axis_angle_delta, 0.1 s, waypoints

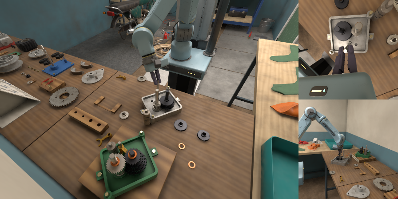R 566 54 141, 23 44 -87, 88 -47 0, 9. Base. Camera 1006 273 538, -60 -35 -72, -48 88 -3

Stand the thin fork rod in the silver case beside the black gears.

position: 0.0 0.0 -0.3; rotation: -0.05 0.35 -0.94 0.1; gripper: 0.0
base: 0.0 0.0 0.0
